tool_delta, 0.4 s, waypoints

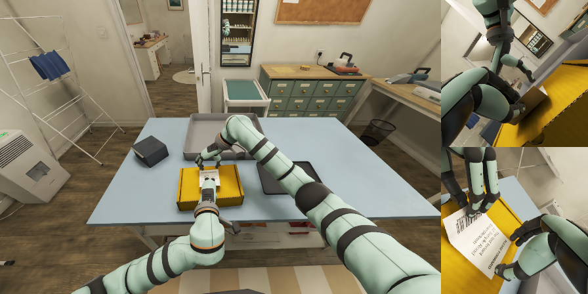R -36 451 376, -1 100 4, -99 0 -11, 44, tips 13 11 104, 18 67 105, 3 68 105. L -30 454 294, -7 76 64, 6 65 -76, 0, tips 12 -34 103, 16 -43 104, 3 -43 104. Base. Head -5 34. Camera 554, 1 68 74, 100 -1 0

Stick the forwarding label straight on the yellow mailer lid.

R505502527500500500501t500500500i500500500m500500500 L500500500t500498499i500502499m500501499 B500500500 E500501
